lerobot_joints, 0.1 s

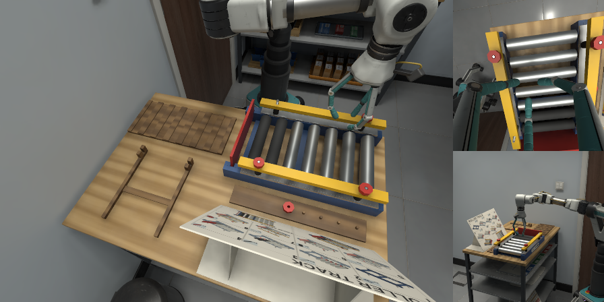R joints 112 65 -93 103 99 -99 136, 576 -395 167, -1 0 -100, -12 -99 0, 42, tips 0 -27 199, 24 14 200, -24 14 199. Torso joints 264. Base. Camera 720 -915 683, -47 33 -82, 65 75 -7
{"j1.pos": 111.6, "j2.pos": 64.6, "j3.pos": -92.8, "j4.pos": 103.3, "j5.pos": 98.9, "j6.pos": -99.3, "j7.pos": 136.4, "grip.pos": 24, "thumb_x.pos": 0.0, "thumb_y.pos": -27.1, "thumb_z.pos": 199.4, "index_x.pos": 24.1, "index_y.pos": 13.8, "index_z.pos": 199.6, "middle_x.pos": -23.6, "middle_y.pos": 13.7, "middle_z.pos": 199.5, "t1.pos": 264.5, "forward.pos": 0.0, "left.pos": 0.0, "turn_left.pos": 0.0}

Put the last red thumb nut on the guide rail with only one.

{"j1.pos": 110.4, "j2.pos": 66.8, "j3.pos": -92.3, "j4.pos": 95.7, "j5.pos": 96.2, "j6.pos": -100.0, "j7.pos": 130.3, "grip.pos": 24, "thumb_x.pos": 0.0, "thumb_y.pos": -27.4, "thumb_z.pos": 199.4, "index_x.pos": 24.0, "index_y.pos": 13.8, "index_z.pos": 199.0, "middle_x.pos": -23.6, "middle_y.pos": 13.2, "middle_z.pos": 199.7, "t1.pos": 264.4, "forward.pos": 0.0, "left.pos": 0.0, "turn_left.pos": 0.0}
